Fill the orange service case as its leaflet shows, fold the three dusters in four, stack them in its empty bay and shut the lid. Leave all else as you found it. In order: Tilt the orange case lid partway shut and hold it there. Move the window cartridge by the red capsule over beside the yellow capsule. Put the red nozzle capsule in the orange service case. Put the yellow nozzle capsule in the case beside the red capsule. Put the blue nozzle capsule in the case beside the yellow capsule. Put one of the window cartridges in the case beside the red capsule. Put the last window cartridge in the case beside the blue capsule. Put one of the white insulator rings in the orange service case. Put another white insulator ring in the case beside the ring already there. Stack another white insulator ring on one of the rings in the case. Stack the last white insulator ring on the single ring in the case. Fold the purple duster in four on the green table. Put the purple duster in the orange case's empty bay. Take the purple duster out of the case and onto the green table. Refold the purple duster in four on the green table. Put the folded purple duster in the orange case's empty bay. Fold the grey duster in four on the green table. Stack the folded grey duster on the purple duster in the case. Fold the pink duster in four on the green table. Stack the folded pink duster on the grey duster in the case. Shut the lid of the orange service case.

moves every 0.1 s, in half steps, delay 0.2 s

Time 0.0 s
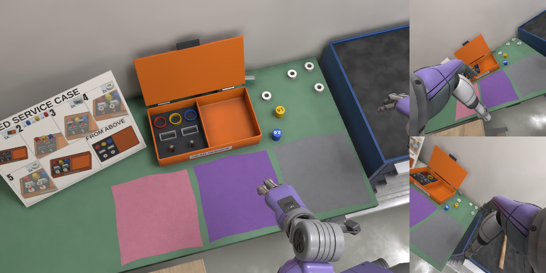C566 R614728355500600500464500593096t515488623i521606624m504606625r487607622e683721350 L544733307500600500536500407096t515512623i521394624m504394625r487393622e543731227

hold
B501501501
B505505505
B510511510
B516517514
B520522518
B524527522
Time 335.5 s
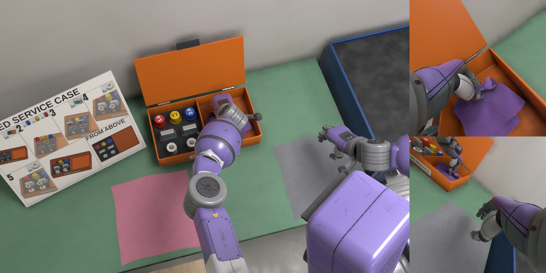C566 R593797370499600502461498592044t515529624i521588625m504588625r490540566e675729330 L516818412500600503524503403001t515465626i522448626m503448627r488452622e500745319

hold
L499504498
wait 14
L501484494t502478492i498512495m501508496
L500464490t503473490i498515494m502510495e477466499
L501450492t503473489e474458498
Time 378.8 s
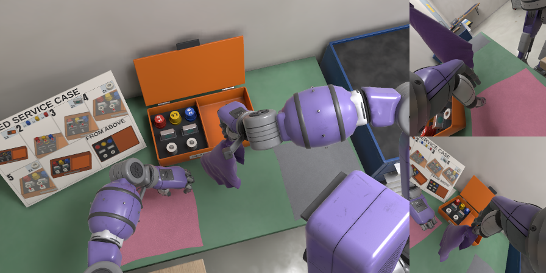C566 R516741359501600497459503591000t515539625i523550626m508548625r490543555e600677341 L478799340502600501403502476036t515479624i521428625m504428625r488427622e448734267

R500506503499528498500
R501508504497526500500
R510518503497516500500
R518524505499506498500
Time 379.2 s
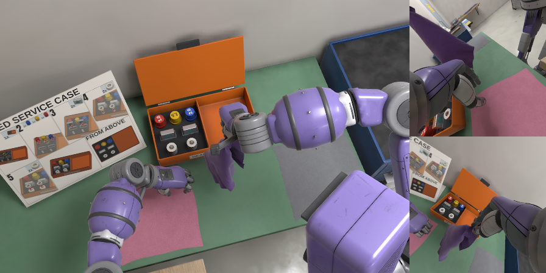C566 R516743359501600495481505598000t515539625i523550626m508548625r490543555e595680342 L478799340502600501403502476036t515479624i521428625m504428625r488427622e448734267

R523528505
R523530505
R523530505
R522528507
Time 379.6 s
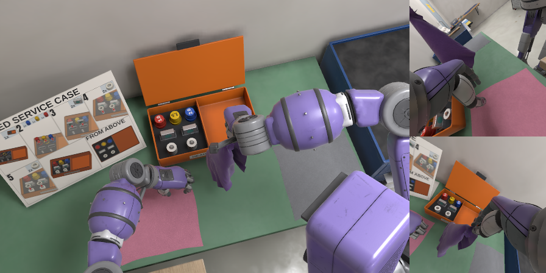C566 R520748360501600494484506599000t515539625i523550626m508548625r490543555e597681344 L478799340502600501403502476036t515479624i521428625m504428625r488427622e448734267

R522530507
R523530505e516504506
R523530505
R523530505
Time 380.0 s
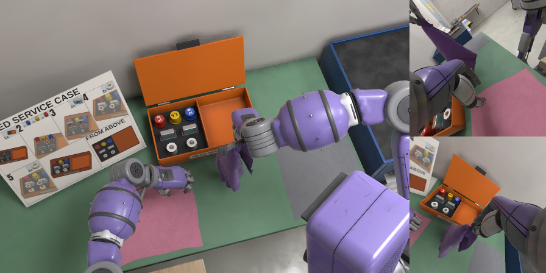C566 R524754362501600494484506599000t515539625i523550626m508548625r490543555e601683346 L478799340502600501403502476036t515479624i521428625m504428625r488427622e448734267

R523530505
R522530507
R522530507
R522530507
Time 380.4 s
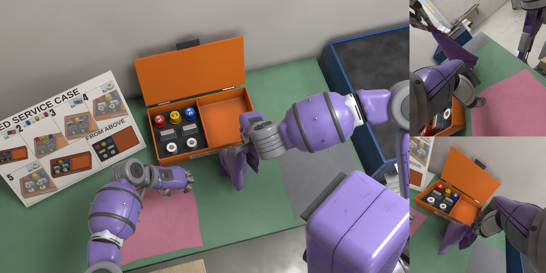C566 R529761363501600494484506599000t515539625i523550626m508548625r490543555e604685348 L478799340502600501403502476036t515479624i521428625m504428625r488427622e448734267

R523530505
R523530505
R522530507e513506505
R521528505
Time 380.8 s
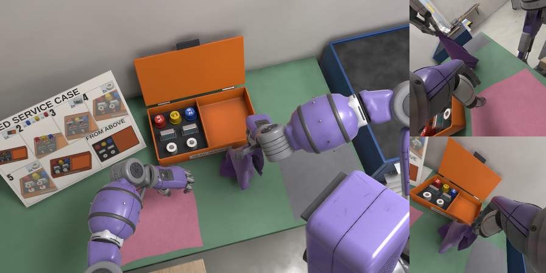C566 R535768364501600494484506599000t515539625i523550626m508548625r490543555e608688350 L478799340502600501403502476036t515479624i521428625m504428625r488427622e448734267

R512516504
hold
hold
hold
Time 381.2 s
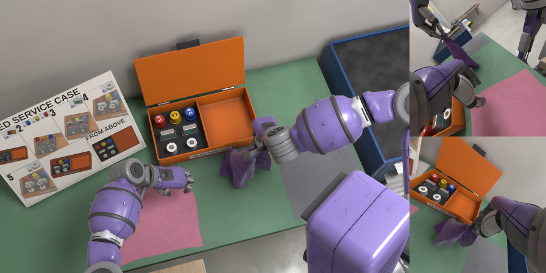C566 R537772365501600494484506599000t515539625i523550626m508548625r490543555e609689351 L478799340502600501403502476036t515479624i521428625m504428625r488427622e448734267

hold
hold
R510512500
R520524503
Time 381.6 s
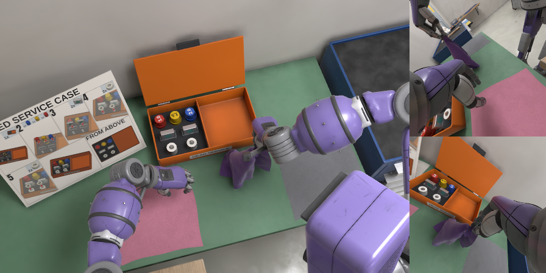C566 R537772365501600494484506599000t515539625i523550626m508548625r490543555e609689351 L478799340502600501403502476036t515479624i521428625m504428625r488427622e448734267

R523532505
R523532508
R522530507
R521530505
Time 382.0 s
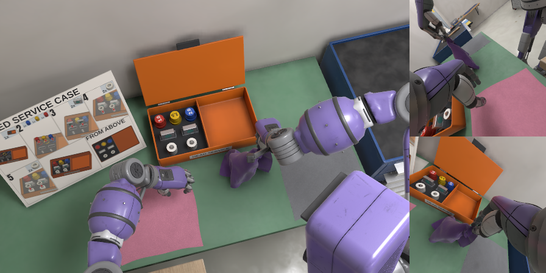C566 R542777366501600494484506599000t515539625i523550626m508548625r490543555e612693353 L478799340502600501403502476036t515479624i521428625m504428625r488427622e448734267

R521530505
R521530505
R521532505e522534514
R521532505e525538514
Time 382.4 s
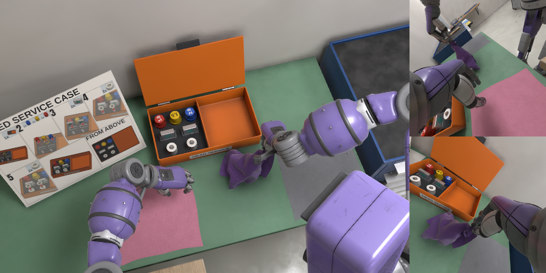C566 R546783367501600494484506599000t515539625i523550626m508548625r490543555e615696354 L478799340502600501403502476036t515479624i521428625m504428625r488427622e448734267

R522534507
R521532505e519532509
R520532503e522544511
R518532505
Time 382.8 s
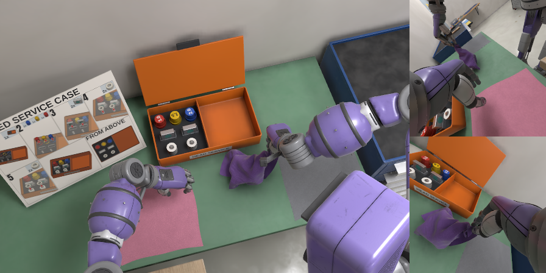C566 R550790368501600494484506599000t515539625i523550626m508548625r490543555e619704357 L478799340502600501403502476036t515479624i521428625m504428625r488427622e448734267

R519532506
R518532505e518532505
R520534503e525542504
R519532506e524536503
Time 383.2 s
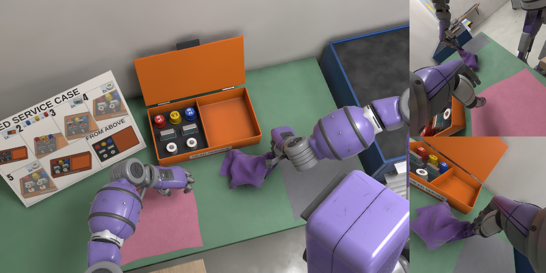C566 R554796369501600494484506599000t515539625i523550626m508548625r490543555e623711358 L478799340502600501403502476036t515479624i521428625m504428625r488427622e448734267

R512520504
hold
hold
hold
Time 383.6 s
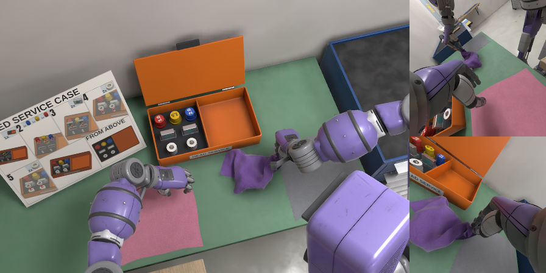C566 R557802370501600494484506599000t515539625i523550626m508548625r490543555e626716359 L478799340502600500403502476036t515479624i521428625m504428625r488427622e448734267

hold
hold
L523500505500498500500t500498500i500502500m500502500r500502500
L547500511500494500500t500495500i500503500
L559500514500494500500t500498500i500502500
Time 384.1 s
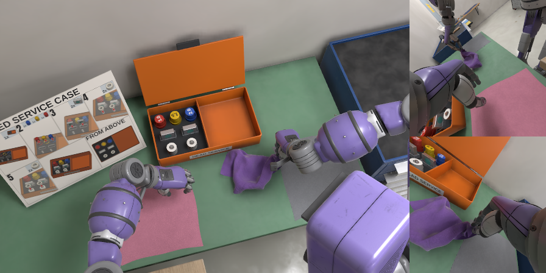C566 R557802370501600494484506599000t515539625i523550626m508548625r490543555e626716359 L479799340502600501403502475035t515479624i521428625m504428625r488427622e448734267

L558500513500494500500e504494517
L558500513500492500500e504492519
L559498514502492499500e504494517
L558500513502492499500
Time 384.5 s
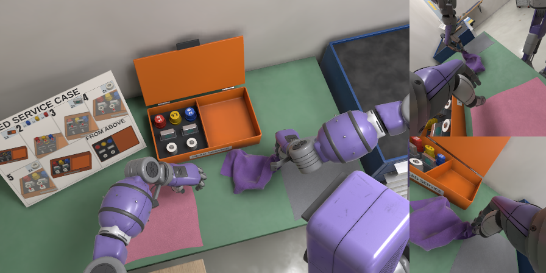C566 R557802370501600494484506599000t515539625i523550626m508548625r490543555e626716359 L490799343501600500404501471031t515476624i521430625m504430625r488429622e449733271

L559498514500494500500
L560502512500494500500
L558500513500492500500
L558502513500492500500
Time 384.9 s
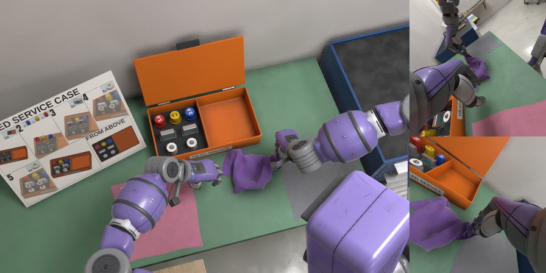C566 R557802370501600494484506599000t515539625i523550626m508548625r490543555e626716359 L504799346501600501406502466031t515476624i521430625m504430625r488429622e451733276

L559504514502494499500e514492534
L558510513502494499500
L555516512
L549526510500498500500
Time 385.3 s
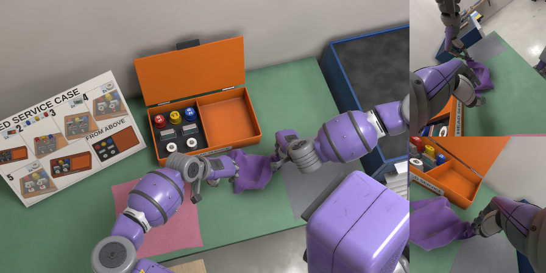C566 R557802370501600494484506599000t515539625i523550626m508548625r490543555e626716359 L515800348502600501408502461031t515477624i521430625m504430625r488429622e454732283

L542538507500498500500
L533546506
L525552504
L514556502e516526516
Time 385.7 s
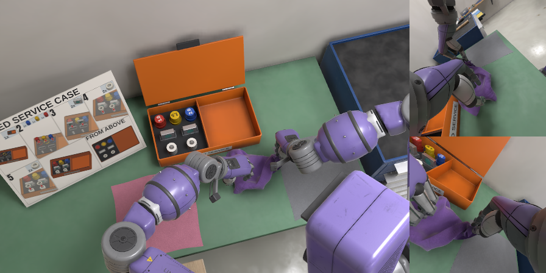C566 R557802370501600494484506599000t515539625i523550626m508548625r490543555e626716359 L525806350501600501409501460031t515477624i521430625m504430625r488429622e458735289

L503554500e511524509
L498538501
L500526500
L500512500
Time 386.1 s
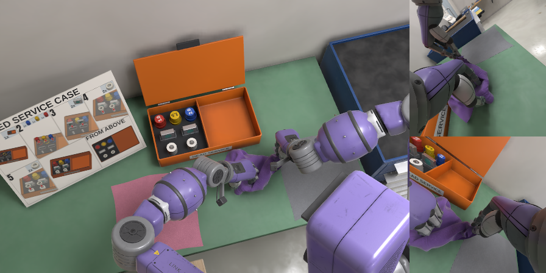C566 R557802370501600494484506599000t515539625i523550626m508548625r490543555e626716359 L527818351502600500409502460031t515476624i521430625m504430625r488429622e460741292

L500508500
Li500499500
hold
hold
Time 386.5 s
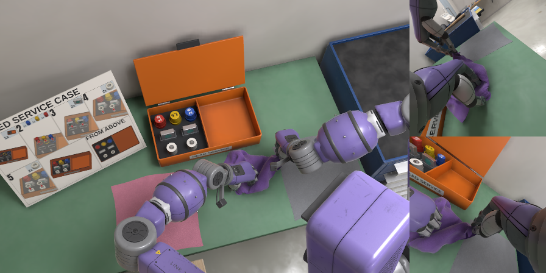C566 R557802370501600494484506599000t515539625i523550626m508548625r490543555e626716359 L528820351502600501409502460031t515477624i521430625m504430625r488429622e461742292

Lm500499500
hold
Lt500496500i500505500m500504500r500506500
hold
Lm500504500r500506500
Lt500496500i500505500m500505500r500506500
Li500505500r500506500
